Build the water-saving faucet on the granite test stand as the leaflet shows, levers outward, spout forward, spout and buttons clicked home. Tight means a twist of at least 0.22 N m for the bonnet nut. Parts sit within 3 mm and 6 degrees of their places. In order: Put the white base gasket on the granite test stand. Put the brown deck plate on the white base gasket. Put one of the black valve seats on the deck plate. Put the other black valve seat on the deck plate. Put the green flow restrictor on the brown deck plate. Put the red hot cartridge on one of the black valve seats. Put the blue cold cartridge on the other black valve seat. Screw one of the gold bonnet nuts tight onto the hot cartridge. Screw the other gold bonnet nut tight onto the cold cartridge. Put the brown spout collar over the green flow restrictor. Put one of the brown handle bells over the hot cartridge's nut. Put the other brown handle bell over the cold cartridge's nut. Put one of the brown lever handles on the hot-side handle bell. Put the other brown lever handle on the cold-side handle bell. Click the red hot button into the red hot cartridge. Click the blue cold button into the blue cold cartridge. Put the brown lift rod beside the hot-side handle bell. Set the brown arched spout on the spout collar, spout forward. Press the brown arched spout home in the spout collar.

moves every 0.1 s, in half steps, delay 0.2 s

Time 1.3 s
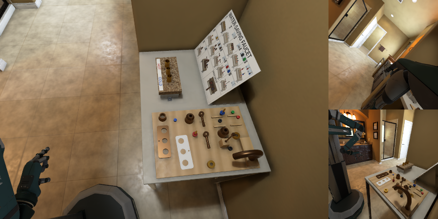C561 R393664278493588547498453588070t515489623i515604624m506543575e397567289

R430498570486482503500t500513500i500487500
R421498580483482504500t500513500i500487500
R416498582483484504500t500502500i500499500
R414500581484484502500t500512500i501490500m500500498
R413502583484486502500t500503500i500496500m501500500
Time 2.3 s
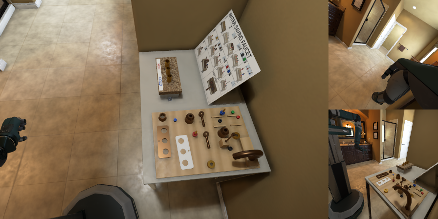C561 R355666315481596521478475594026t515518624i515574625m506543574e373536287

R414504581484496498500
R415504579484496498500
R415506579484498498500
R421506575486498498500
R429504568487500499500
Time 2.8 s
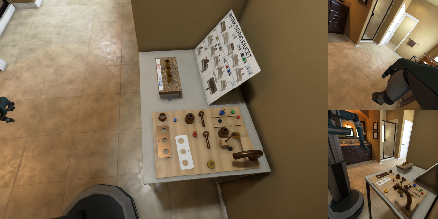C561 R333667335482598505473490596031t515515624i515579625m506544574e366534284

R444504552490500498500
R461502536494500500500
R478500521496500498500
R492500510
hold
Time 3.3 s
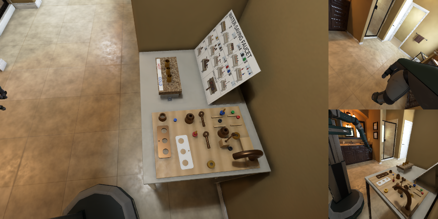C561 R318669349483598495473500596031t515515624i515579625m506544574e362543283

hold
hold
B500500498
B500500494
B500500487
B500500479
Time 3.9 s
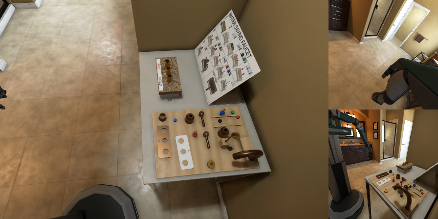C561 R318669350483598495473500596031t515515624i515579625m506544574e362544282

R503500499 B500500472
B500500466
R502498501 B500500460
B500500454
B500500448
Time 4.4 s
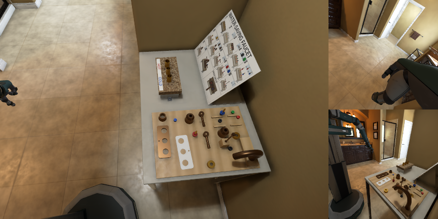C561 R330669355483598496480500598031t515515624i515579625m506544574e368544284

B500500442
R503500499 B500500437
B500500433
B500500428
B500500425
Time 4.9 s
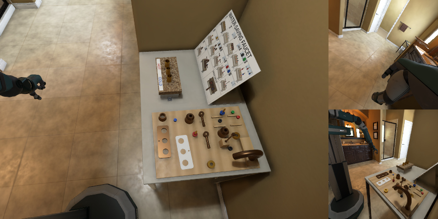C561 R360669364483599500499500600031t515515624i515579625m506544574e385544287

B500500421
B500500418
B500500414
B500500413
B500500413
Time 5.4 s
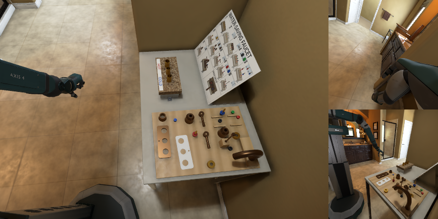C561 R405669365483599504527500596031t515515624i515579625m506544574e408544285

B500500411
B500500410
R503500499 B500500410
B500500411
B500500413
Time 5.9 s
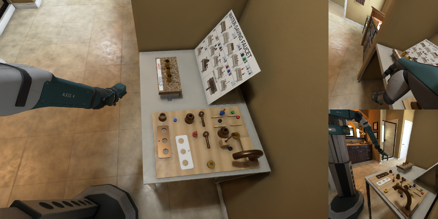C561 R461669350486599510558500581031t515515624i515579625m506544574e438544272

B500500414
B500500417
B500500419
B500500423
B500500426
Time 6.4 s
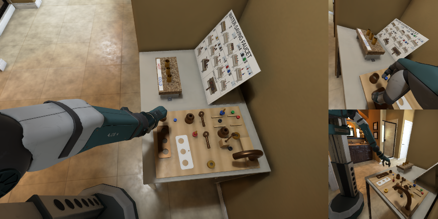C561 R499669324489599513578500562031t515515624i515579625m506544574e453544258

R498498499 B500500431
B500500435
B500500440
R500500500 B500500446
R499500502 B500500451
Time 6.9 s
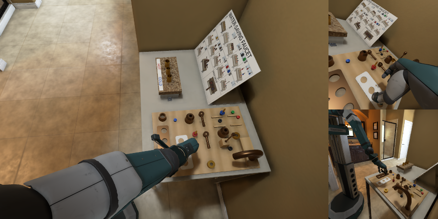C561 R527669292493599516592500540031t515515624i515579625m506544574e466544240

B500500458
B500500464
B500500471
B500500477
B500500484
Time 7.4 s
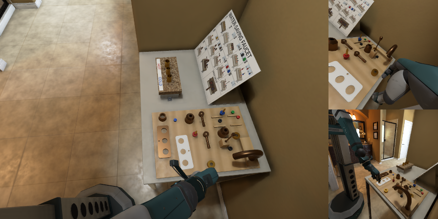C561 R540669268496598517597500524031t515515624i515579625m506544574e471544226

R499500502 B500500490
B498500496
B489500496
B474500493
B459500489
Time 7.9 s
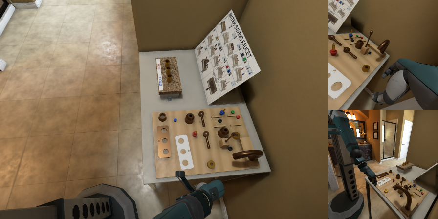C561 R543669260496598517598500519031t515515624i515579625m506544574e472544222

B448501486
B441501483
B439501482
B441501483
B447501484
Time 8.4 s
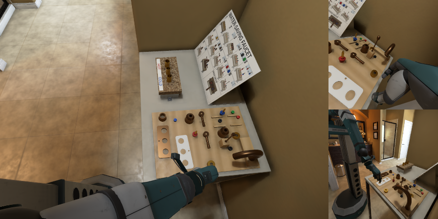C561 R539669274497598517599500514031t515515624i515579625m506544574e467544239

B458501488
B472500493
hold
hold
hold
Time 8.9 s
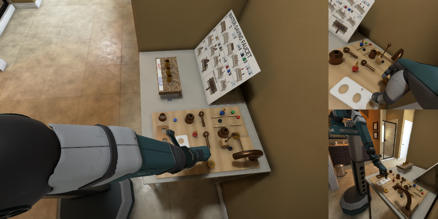C561 R536669290498599517600500510031t515515624i515579625m506544574e461544258

hold
hold
R486516514500498500500
R473534523502496501500
R465550531503496499500
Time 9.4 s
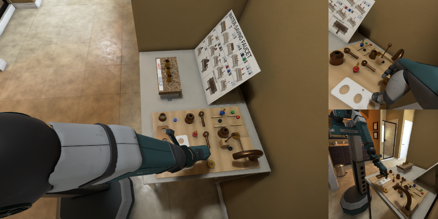C561 R535669290498598517600500510031t515515624i515579625m506544574e461544259

R469556533503496499500
R478552521
R489540511
R497522503
hold
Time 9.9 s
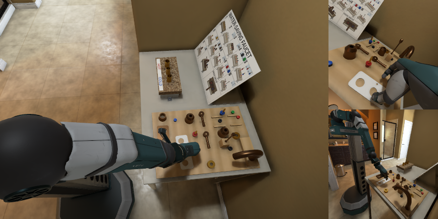C561 R529681297497598518599500513031t515515624i515579625m506544574e459554263

hold
hold
hold
R500510504500500500500
R500520506
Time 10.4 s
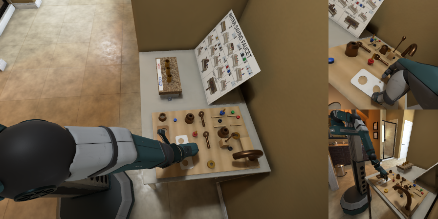C561 R528683297497598519599500513031t515515624i515579625m506544574e458557263

R498524506
R499518502
R500512500
hold
hold
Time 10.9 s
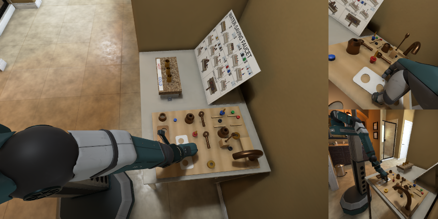C561 R528688298497598519599500513031t515515624i515579625m506544574e457562263

Rt500506500i500494500
Rt500512500i500488500
Ri500498500
Rt500512500i500503500
Rt500503499i501496499
Rt500504499i501490499m501500498
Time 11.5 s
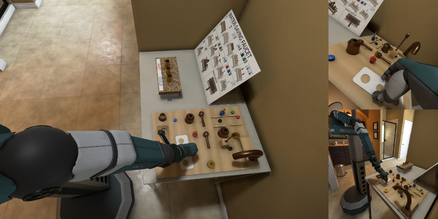C561 R528687298497598519599500513025t515519625i515574626m506544574e457563263

R499502497t500506498i501487498m501500497
R496482498t500507498m500500497
R498456499m500500497
R502430501m500500497
R503420497t500506499i500493499m500500497
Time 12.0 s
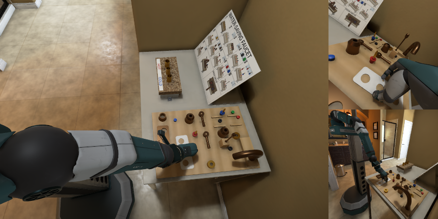C561 R528687298497598519599500513024t515520625i515574625m506544571e458561263

R513412490500502500500t500507499i500492499m500500497
R523408481500504500500t500508499i501491499m500500497
R532412474499506502500t500509499i501490499m500500497
R536424470499506502500m500500497
R530444474499506502500t500508499i501492499
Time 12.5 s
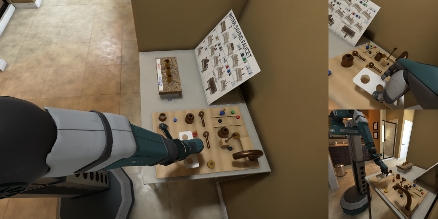C561 R531666296498598519599499511025t515519624i515574625m506544567e460540262

R520464482t500505499i500495499m500501499
R510482491500502500500t500504499i500496499m500501501
Rm500500502
Ri501496499m500499503
hold
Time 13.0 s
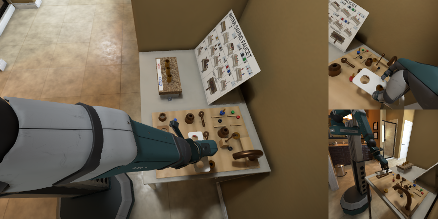C561 R538653291498598519600500507025t515518624i515573626m506545564e461531259

hold
B495500500
Rt500505499i500495499 B486500500
R499498502t500506499i500494499 B475500499
Rt501507499i501493499m500501499 B465500498
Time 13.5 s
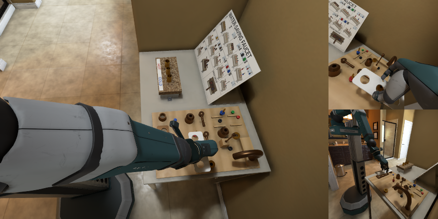C561 R537653291498598519600500507025t515518624i515573625m506544567e461531259

Rt501508499i501492499m500501498 B456500498
Rt501509499i501491499m500501497 B448500498
Rt501510499 B441500498
Rt500508499i500492499m500500498 B435500498
Rt500505499i500495499 B431500499
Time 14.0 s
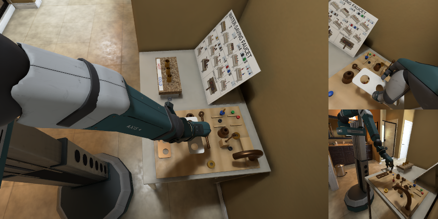C561 R533653310498598519600500507026t515518624i515573625m506545565e456531278

Rt500504499i500496499m500500502 B429500500
B428500500
Rm500499503 B429500500
Rm500499502 B431500500
Rt500505500 B435500500
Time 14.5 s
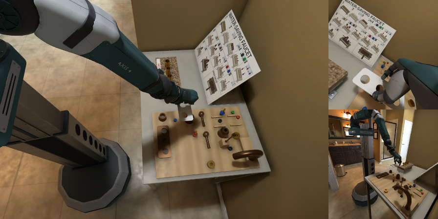C561 R526653344499598519600500507026t515518624i515573625m506545565e449531312

Ri501494499 B441500500
Rt500507499m500501499 B448500500
Rt500504500i501496500 B456500500
Rm500500501 B464500500
B474500500
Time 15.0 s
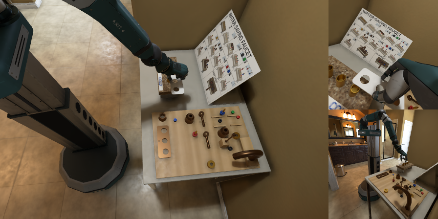C561 R519653376499598519600500507025t515518624i515573625m506544567e442531343

Rt500504499i500496499 B485500500
hold
hold
hold
hold
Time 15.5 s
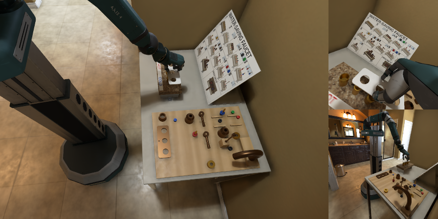C561 R516653387499598519600500507025t515518624i515573625m506544567e439531355

hold
hold
hold
R493498521503500499500
R486496544506500500500
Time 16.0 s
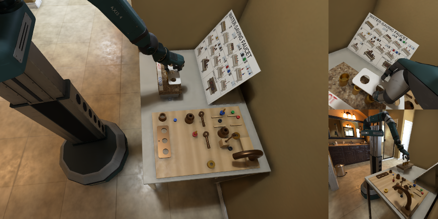C561 R516653387499598519600500507025t515518624i515573625m506544568e439531355

R479498561506498500500
R480502563508498501500
R485510546
R491518527504500500500
R495514511
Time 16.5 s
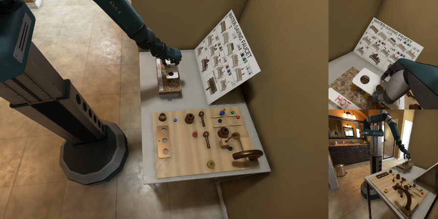C561 R513653397498597524600500508025t515518624i515573625m506544568e437531360

hold
hold
hold
hold
R501510498
R501520498
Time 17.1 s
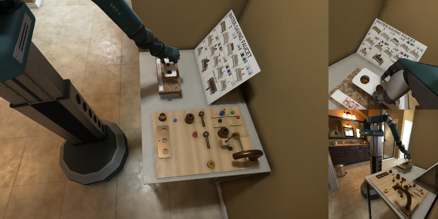C561 R512655401498597525600500508025t515518624i515573625m506544568e437534361

R501524498
R501516498
R499510497
R501502498
hold
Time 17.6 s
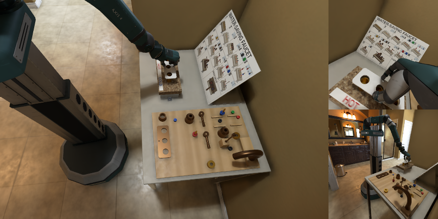C561 R512659401498597525600500508025t515518624i515573625m506544568e437538361

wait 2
R500502500
R501506498
R501508498
R501510498
R500512500
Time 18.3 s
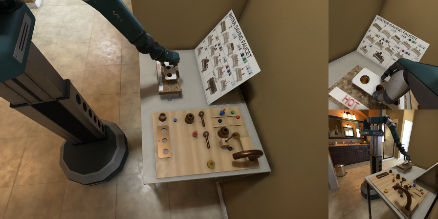C561 R512661400498597525600500508025t515518624i515573625m506544568e438539361

R500514500
R500510500
R500510500
R500512500
R501512498t500505500
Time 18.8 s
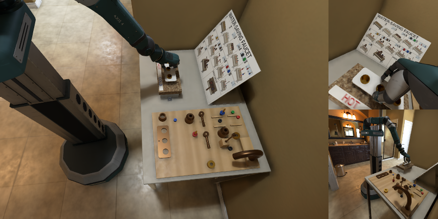C561 R512663400498597525600500508026t515518624i515573625m506544568e438542361

R501510498t500506499i500495499
R500510500t500505500i500496500m500500499
R500512500
R500512500500500500500
R501512498i501497499m500500501
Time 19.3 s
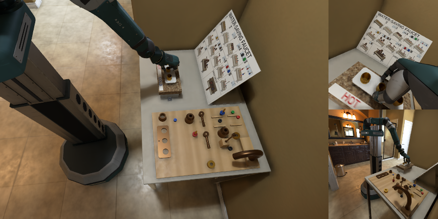C561 R512666400498597525600500508026t515518624i515572625m506544567e438545361

R500510500
R498512499
R498512499
R500510500
hold
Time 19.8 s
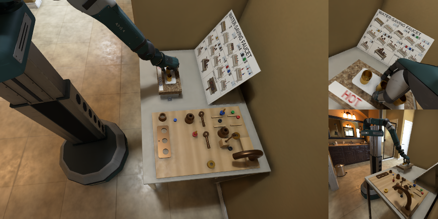C561 R512669400498597525600500508025t515518625i515573625m506544568e437548361

hold
Rt500505499i500496500
Rt500503499i500499500m500500502
Rt500499499i500503500m500499503
Rt500497500i500506500m500500506
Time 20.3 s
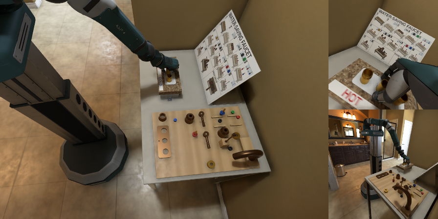C561 R512670400498597525600500508025t515518625i515573625m506544568e437549361

Rt500496500i500506500
Rm500501506
hold
Rm500500504
R498500499m500500503
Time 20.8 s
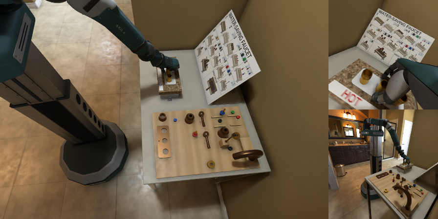C561 R513670400498597525600500508031t515515624i515579625m506544572e437549361

R498478499
R497454497497498501500
R494432489491492501500m500500499
R486430477485486505500
R482446466478480506500
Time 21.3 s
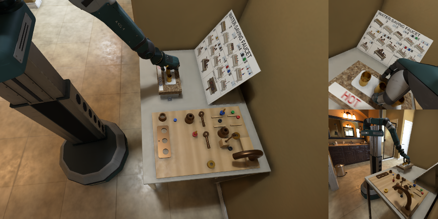C561 R512666400498597525600500508033t515514624i515579625m506544576e438544361

R478470460475476509500m500500499
R477490456472472510500
R475500455474472511500
R475506455474470511500
R474508454476470512500
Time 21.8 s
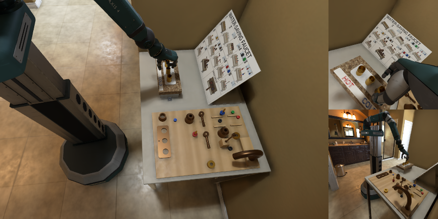C561 R507655391491599505596508525033t515514624i515579625m506544575e438529358

R476508453476470512500
R476508453478468512500
R474510452479468513500
R472510452479468513500
R472510452481466514500
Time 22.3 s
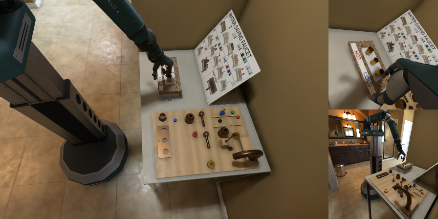C561 R501657378483597480585524547033t515514624i515579625m506544574e438527355

R474510452483466515500
R473510450485466515500
R473510450485466515500
R473510450487466516500
R473512450489466517500
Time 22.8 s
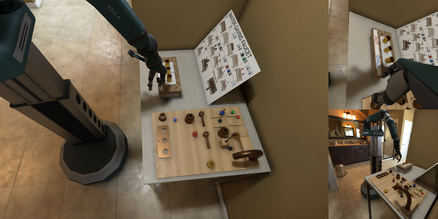C561 R494659365481590460564542564033t515514624i515579625m506544574e440527351

R471510449490466518500
R471510449492466518500
R470510446492466518500
R470512446494466519500
R470510446496464520500
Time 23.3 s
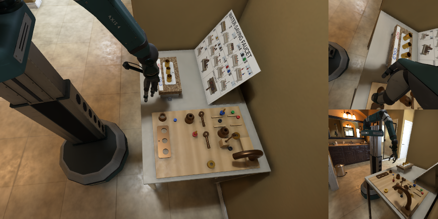C561 R487662351483582446534557575033t515514624i515579625m506544574e441528346

R472510447499466519500
R470510446500466520500
R469510444502466520500
R469510444504466521500
R469510444506468522500
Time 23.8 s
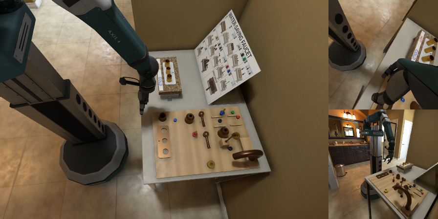C561 R480664337488578439500561579033t515514624i515579625m506544574e443531340

R469510444508468523500
R469510444510468522500
R467510443513468521500
R468508441515470521500
R469508439517472522500
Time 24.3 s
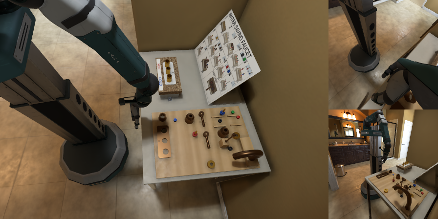C561 R472667322491580441465553577033t515514624i515579625m506544574e444535330

R468510441519474521500
R470510442522474520500
R469510439525476519500
R469510439527478518500
R468512441528480516500
